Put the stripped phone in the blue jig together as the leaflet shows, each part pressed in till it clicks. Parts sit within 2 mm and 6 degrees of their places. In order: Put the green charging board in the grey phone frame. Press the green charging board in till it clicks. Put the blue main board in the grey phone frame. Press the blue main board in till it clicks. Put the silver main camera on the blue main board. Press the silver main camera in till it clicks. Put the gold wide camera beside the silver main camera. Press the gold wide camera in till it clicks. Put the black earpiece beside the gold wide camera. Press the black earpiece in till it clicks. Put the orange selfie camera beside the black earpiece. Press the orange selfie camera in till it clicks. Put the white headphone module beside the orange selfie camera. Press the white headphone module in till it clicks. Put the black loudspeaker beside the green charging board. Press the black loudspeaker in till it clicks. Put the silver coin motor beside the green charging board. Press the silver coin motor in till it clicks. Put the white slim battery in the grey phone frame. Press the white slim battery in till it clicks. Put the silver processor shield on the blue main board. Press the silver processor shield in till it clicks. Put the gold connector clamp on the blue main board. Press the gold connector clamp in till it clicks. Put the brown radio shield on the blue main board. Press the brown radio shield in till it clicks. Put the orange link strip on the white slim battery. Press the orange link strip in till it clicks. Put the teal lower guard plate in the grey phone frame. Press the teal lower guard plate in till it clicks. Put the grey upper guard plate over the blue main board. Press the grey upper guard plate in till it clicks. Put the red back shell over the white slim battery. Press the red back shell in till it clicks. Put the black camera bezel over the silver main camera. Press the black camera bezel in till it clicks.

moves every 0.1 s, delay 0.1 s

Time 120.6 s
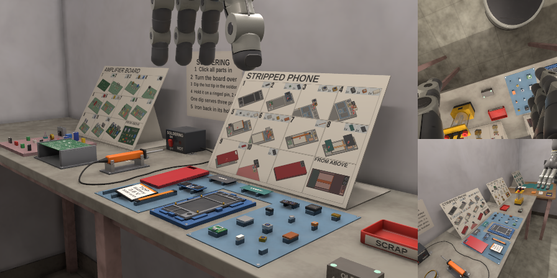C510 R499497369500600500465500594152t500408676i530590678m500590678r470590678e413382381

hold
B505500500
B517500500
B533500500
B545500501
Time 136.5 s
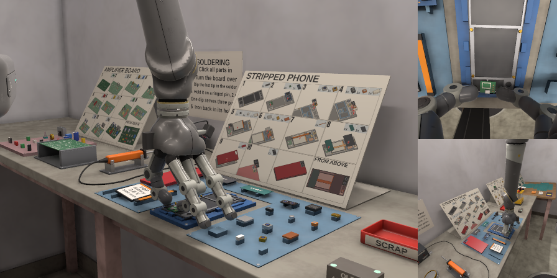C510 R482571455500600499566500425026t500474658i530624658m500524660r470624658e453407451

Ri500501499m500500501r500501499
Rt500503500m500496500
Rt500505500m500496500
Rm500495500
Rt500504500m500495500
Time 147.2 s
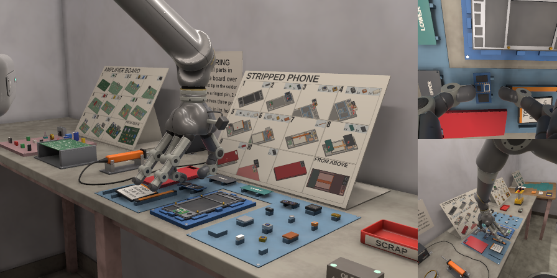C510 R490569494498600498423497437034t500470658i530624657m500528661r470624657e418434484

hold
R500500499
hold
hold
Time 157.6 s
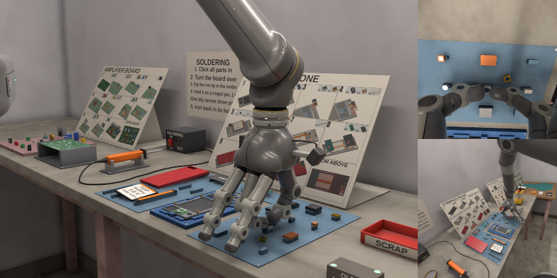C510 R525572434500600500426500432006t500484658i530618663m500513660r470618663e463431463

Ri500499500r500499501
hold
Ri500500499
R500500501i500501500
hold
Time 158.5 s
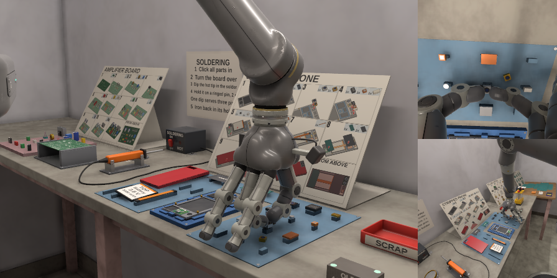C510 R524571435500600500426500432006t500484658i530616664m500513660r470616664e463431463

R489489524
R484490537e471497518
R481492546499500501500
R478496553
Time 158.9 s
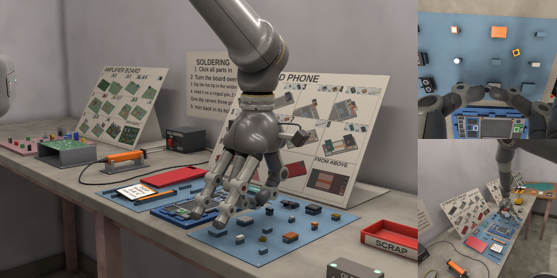C510 R520567445500600500426500433006t500484658i530619662m500513660r470616664e454428467

R477499555
R476502553499499501500
R478504550
R483508540
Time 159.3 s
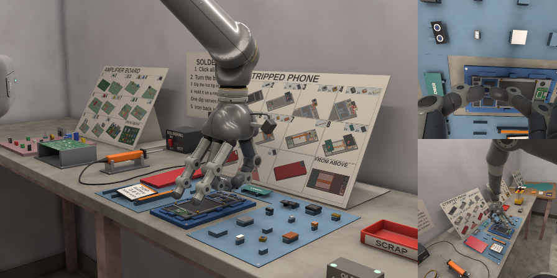C510 R509566471498600498427498432006t500484658i530619662m500513660r470616664e439430477

R488510528
R494507515
hold
hold
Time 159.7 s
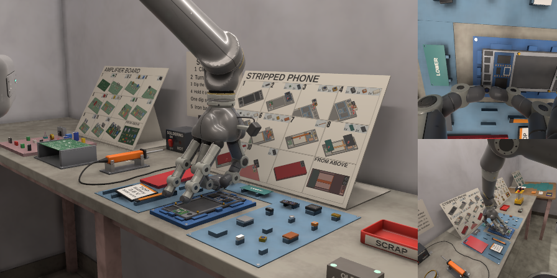C510 R505569482498600498427497432006t500484658i530619662m500513660r470616664e432434481

hold
hold
R500503499
R500505499
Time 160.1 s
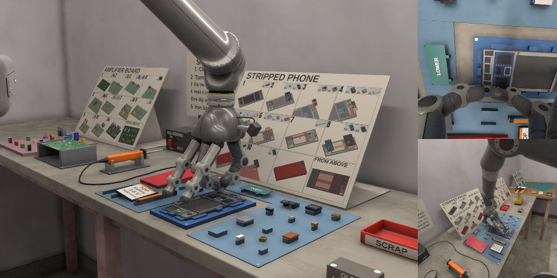C510 R505569482498600498427498432006t500484658i530619662m500513660r470616664e433434481

R500504500
R500502500t500501500i500499500
R500501500500501500500i500499500m500499500
Rt500499500i500501500m500501500
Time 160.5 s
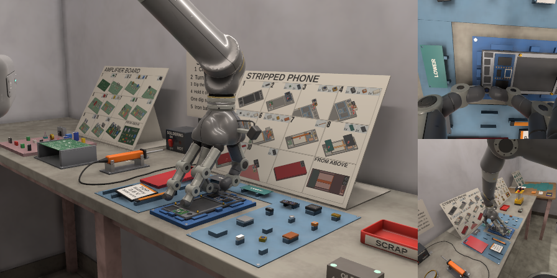C510 R505571481498600498427498432006t500484658i530618662m500513660r470616664e433435481

Rt500498500i500501500m500503500
Rt500497500m500503500
Rt500498500i500502498m500503500r500504497
Ri500503497r500506495
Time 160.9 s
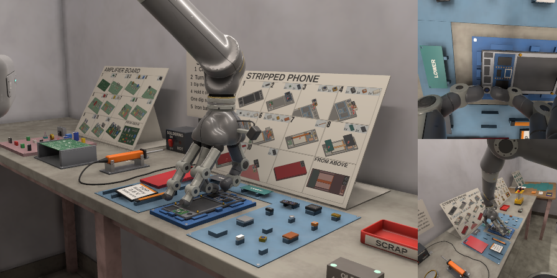C510 R505571481498600498426498433010t500482658i530619662m500515661r470616664e433435481

Ri500504496r500506494
R500499500i500504497r500505496
R500495500i500503498
R499491499499500501500r500503498
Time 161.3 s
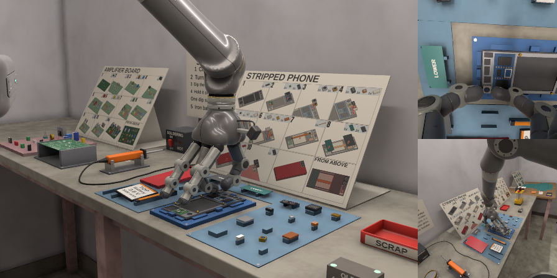C510 R505571481498600498426497433011t500481658i530624658m500516661r470623658e433435481

R494493494497500503500
R490499490495500505500
R492506492496500505500i500501499
R497509497
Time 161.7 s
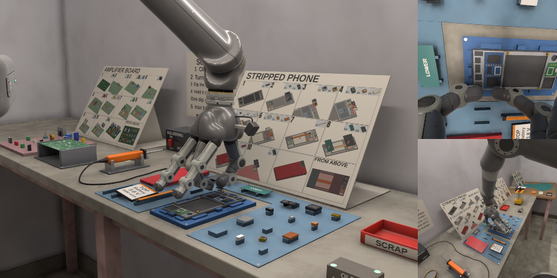C510 R502569479494600494426492433012t500481658i530624658m500516661r470624657e432434481

R500511499
R499512499i500502498
R499511499
R498509498t500497504
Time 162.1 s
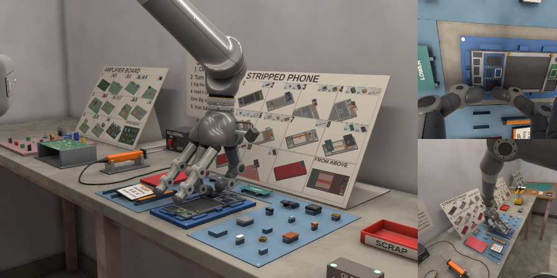C510 R502572479493600494426490433009t500484654i530623659m500516660r470624658e434437482

Rt500496506
Rt500495506
R498507498t500492507m500502500
R498498498
R498489497499498501500t500490508
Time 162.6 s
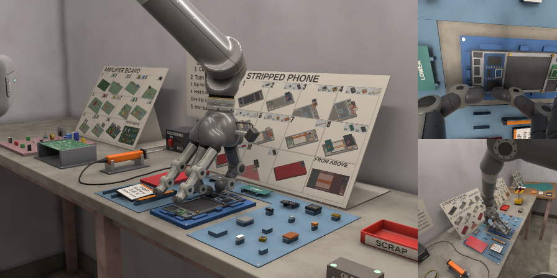C510 R502572479493600494426491433009t500484654i530623659m500517660r470624658e434437482

R501488496500492501500
R503491493502485501500t500499500
R505494489503478501500t500503497
R505496487503474501500
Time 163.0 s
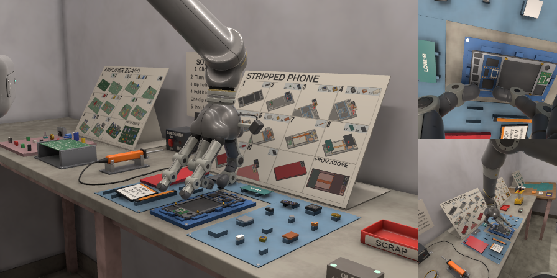C510 R502567476493600494439491421019t500476661i530623659m500518660r470624658e434432479

R505496484503470500500
R506496483503466500500
R507496481504463501500t500501499
R508497479504460501500
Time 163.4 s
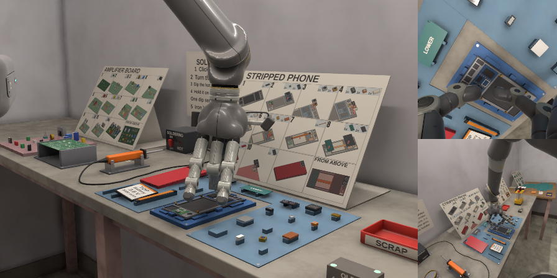C510 R505565469495600496484495401017t500479658i530623659m500518660r470624658e441424472

R509497477504458500500
R509498477504456499500
R509499476504454499500
R509499475503453499500
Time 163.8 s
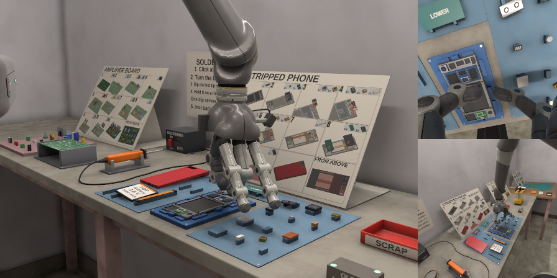C510 R509565459497600499549501413016t500479658i530623659m500518660r470624658e453415459

R510499474503453498500
R509499475503452498500
R509500474503452497500
R510501475503453497500
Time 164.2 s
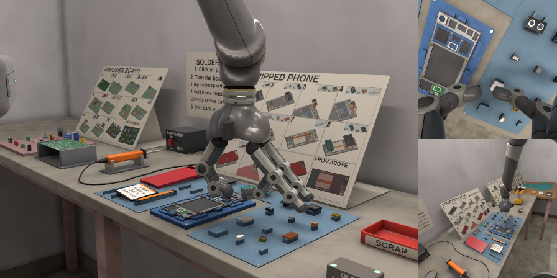C510 R513564448500600502595501470016t500479658i530623659m500519660r470624658e464410442

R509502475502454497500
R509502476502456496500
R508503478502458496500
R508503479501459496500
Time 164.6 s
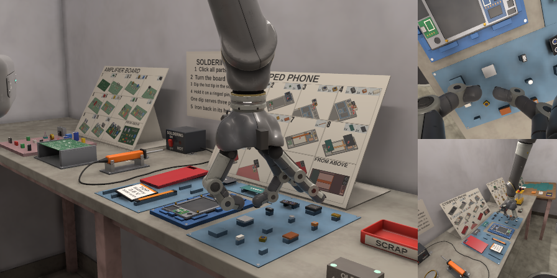C510 R517565437502600506592495539016t500479658i530623659m500519660r470624658e473407423

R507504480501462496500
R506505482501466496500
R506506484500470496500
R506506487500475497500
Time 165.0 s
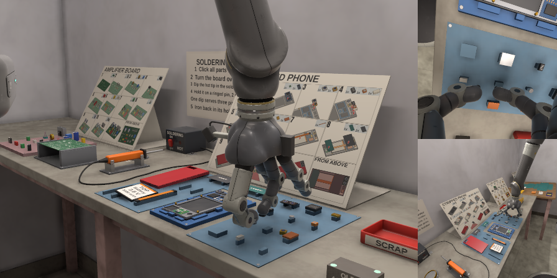C510 R520567429504599509556490583016t500479658i530623659m500519660r470624658e478408408

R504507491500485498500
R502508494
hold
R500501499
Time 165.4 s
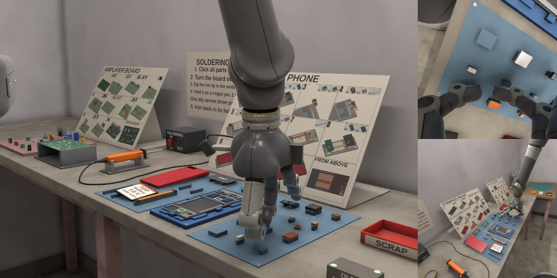C510 R522570426505599510538489592016t500479658i530623659m500519660r470624658e481411402

hold
hold
R509492509500502500500i500502498
R520485518500503500500t500501500i500500499m500498499r500499501
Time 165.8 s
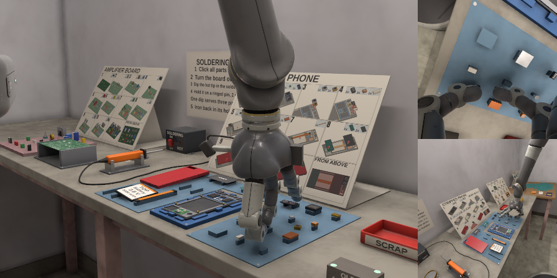C510 R522570426505599510539489591016t500479658i530623659m500518660r470624658e482411402

R530487527500504500500t500502500i500502498m500498500r500501499e500503521
R535493532500505501500t500501499i500501499m500498499r500499500
R533500530500504501500i500502499r500498501
R526504523499503500500i500504496m500499500r500501499
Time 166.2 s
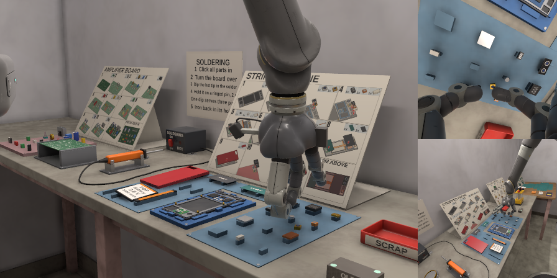C510 R536565438505599510545489588013t500480657i530620661m500517660r470622660e482413410

R514503512i500502498m500499500r500502498
R504501504i500498501m500499500r500503498
Rt500501501i500495504r500501499
Ri500503498m500501501r500505496
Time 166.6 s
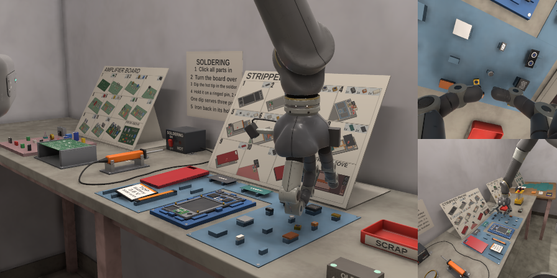C510 R541567442505600509547490588012t500480657i530621660m500516659r470620662e484417415

Rt500499501m500503501r500505495
R499499499r500504496
R498497498m500502500
R497496497
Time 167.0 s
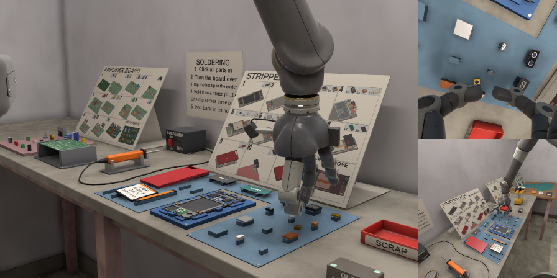C510 R540566442505599509547490588015t500480658i530625657m500518660r470624657e484417415

R497496497
R497495497
R496494497
R496494496
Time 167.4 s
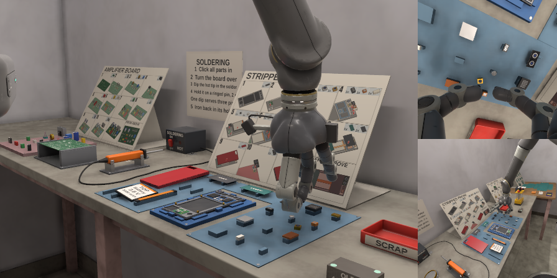C510 R539564441505599509547490588015t500480658i530625657m500518660r470624657e483415414

R496495495
R496494495
R495493495
R494493495
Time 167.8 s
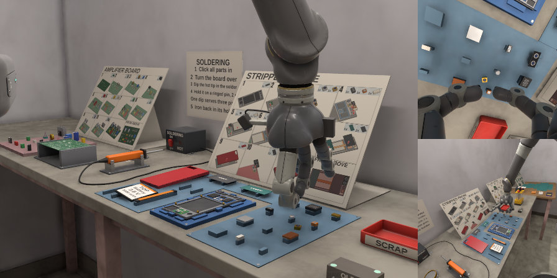C510 R537561439505599509547490588015t500480658i530625657m500518660r470624657e481412412

R495493495
R495492495500501500500
R494492494500504501500
R494492494501519505500
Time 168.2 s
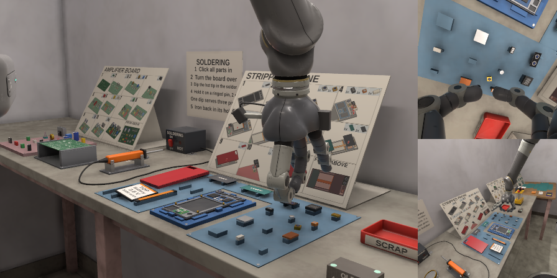C510 R535558436505599509548490587015t500480658i530625657m500518660r470624657e478409410

R495492493501535509500
R495492493499543511500
R495492494498546512500
R495491494497546511500
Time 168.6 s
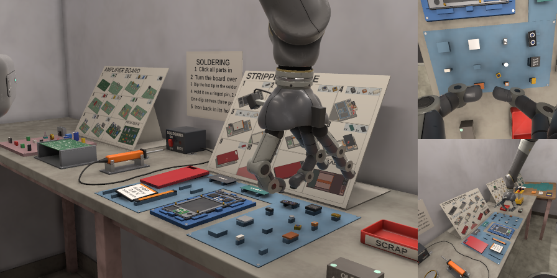C510 R532555433497600508587499549015t500480658i530625657m500519660r470624657e476407413

R494492492496546511500
R494492492495546512500
R495493492493546512500
R498498493492547512500
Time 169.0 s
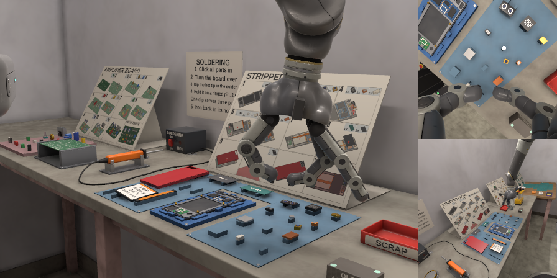C510 R529551430485599508596516478015t500480658i530625657m500519660r470624657e475408420

R501503495490546512500
R504508499489546511500
R507511503488546511500
R507512504486545511500
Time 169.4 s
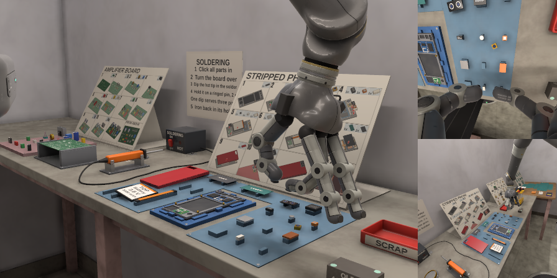C510 R530553429474596509553522418015t500480658i530625657m500519660r470624657e478415428

R507511504485544511500
R507511505484543511500
R507511505485539510500
R506511505489528507500
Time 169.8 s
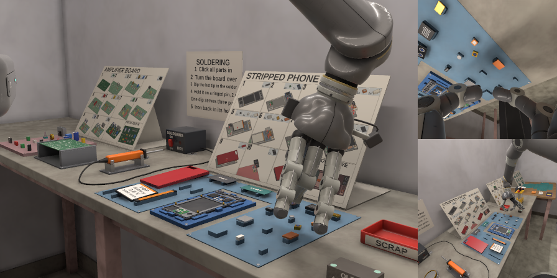C510 R533557431462592508486503401015t500480658i530625657m500519660r470624657e483429437

R505510504494515504500
R505509504497505501500
R505509504499501500500
R505509505
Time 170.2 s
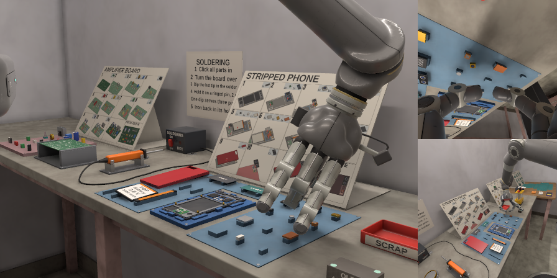C510 R535562433459591508466492406015t500480658i530625657m500519660r470624657e486439440

R505508504
R505508504
R505507504
R504507504
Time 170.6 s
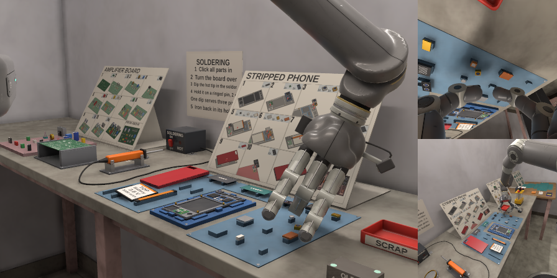C510 R538565435459591508466492406015t500480658i530625657m500519660r470624657e487443440

R504507504
R504506503
R503505503
R503505503
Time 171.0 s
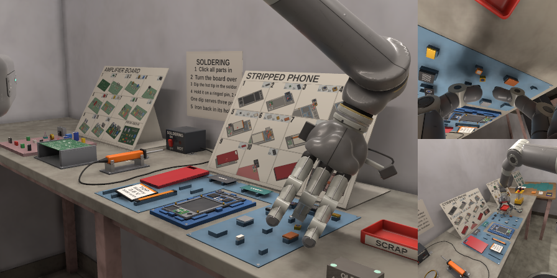C510 R539568436459591508466492406015t500480658i530625657m500519660r470624657e489446440

R503504503
R503504502
R502503501
R501502501
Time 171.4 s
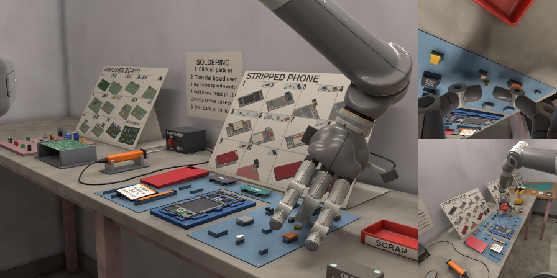C510 R541570437459591508466493406015t500480658i530625657m500519660r470624657e489449440

hold
hold
hold
R498504500500501500500t500501500m500499500
R496509501
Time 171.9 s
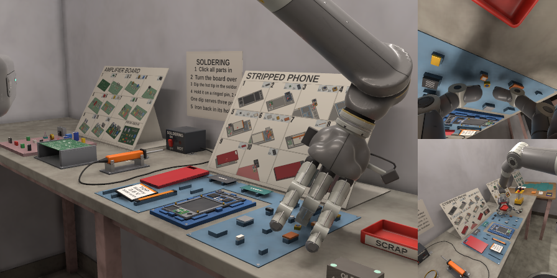C510 R541571438459591508466493406015t500480658i530625657m500519660r470624657e489449440

R496509501t500502499i500498502m500498499r500497502
R498505501t500501500i500500499m500499500r500501500
R499502500i500499501m500498499r500498502
Ri500498502r500497503
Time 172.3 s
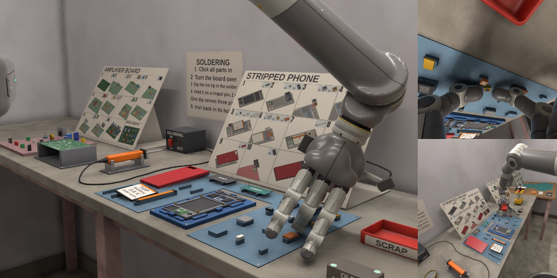C510 R539574438459591508465493407013t500481657i530624658m500517660r470623658e490451441

Ri500504497m500499500r500501500
Rt500504500i500503497m500497501
Rt500505500m500496501
Rm500496500
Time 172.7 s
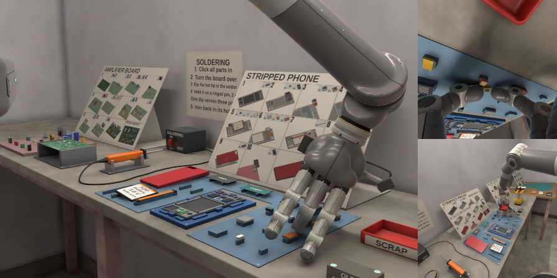C510 R539574438459591508465493407009t500483658i530623658m500515660r470624658e490451441

Rt500504500i500502498m500495500
Rt500504500m500495500
Rt500500499m500498499r500499501
Ri500500499m500498498r500496503
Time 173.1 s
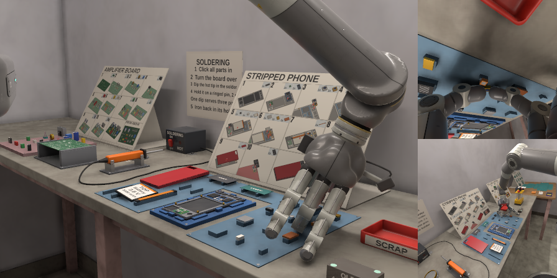C510 R539574438459591508465493407003t500486659i530622660m500512661r470624657e490451441

Ri500499500r500494505
Ri500499500r500494505
Rt500501500i500501499m500498499r500496504
hold
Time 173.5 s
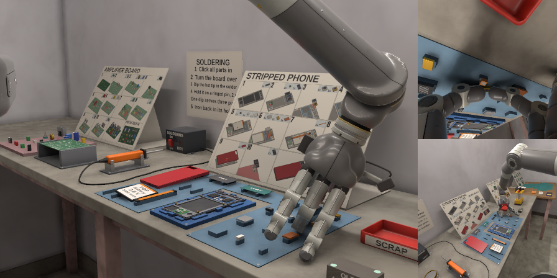C510 R539574438459591508465493407004t500485658i530617664m500512660r470619662e490451441

R500500500r500497502
R500496500r500501499
R499491502501501499500
R492487509500504499500t500502499r500499500
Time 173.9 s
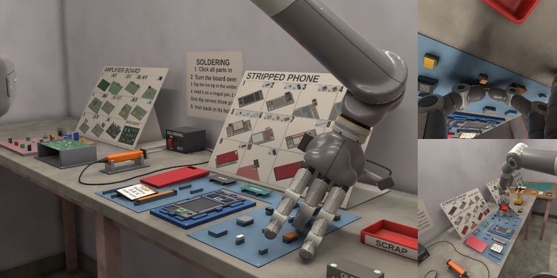C510 R539573438459591508465493407004t500485658i530616664m500512660r470617663e489450441

R484485519498507498500
R475486531497510497500
R468489540497513497500e466476533
R463493545497514497500
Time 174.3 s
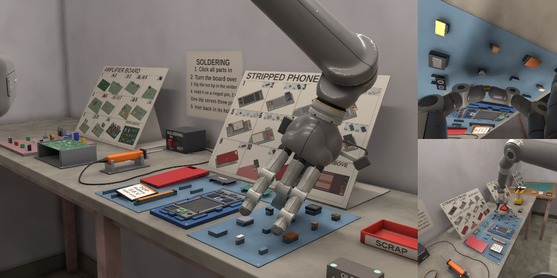C510 R531567449464593511453492412004t500485658i530616665m500512660r470615664e482441448

R462496547497514496500
R463499546497514496500
R465502542498514497500
R472507534498510498500
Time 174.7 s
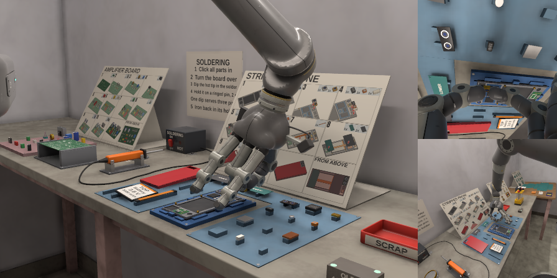C510 R515566469472595514434492425004t500485658i530616665m500512660r470615664e465432462

R481510524499506499500
R490507512500503500500
R497502503
hold
